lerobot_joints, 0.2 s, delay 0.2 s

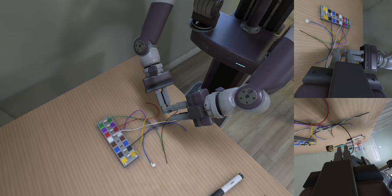R joints 0 34 12 97 84 48 54, 555 -24 906, 34 74 -58, -87 49 10, 9. L joints -4 24 24 84 71 44 -62, 567 9 937, 34 -68 -65, -35 -73 59, 22. Torso joints 591. Camera 811 126 1423, -40 -37 -84, -67 74 -1
{"right_j1.pos": 0.0, "right_j2.pos": 33.6, "right_j3.pos": 12.2, "right_j4.pos": 97.2, "right_j5.pos": 84.3, "right_j6.pos": 47.9, "right_j7.pos": 54.4, "right_grip.pos": 9, "left_j1.pos": -3.8, "left_j2.pos": 24.1, "left_j3.pos": 24.3, "left_j4.pos": 83.7, "left_j5.pos": 71.1, "left_j6.pos": 43.9, "left_j7.pos": -62.2, "left_grip.pos": 23, "t1.pos": 591.3}

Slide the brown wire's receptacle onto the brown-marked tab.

{"right_j1.pos": 0.0, "right_j2.pos": 33.6, "right_j3.pos": 12.2, "right_j4.pos": 97.3, "right_j5.pos": 84.3, "right_j6.pos": 47.9, "right_j7.pos": 54.3, "right_grip.pos": 8, "left_j1.pos": -5.0, "left_j2.pos": 26.1, "left_j3.pos": 24.2, "left_j4.pos": 82.1, "left_j5.pos": 71.5, "left_j6.pos": 43.3, "left_j7.pos": -61.8, "left_grip.pos": 23, "t1.pos": 591.3}
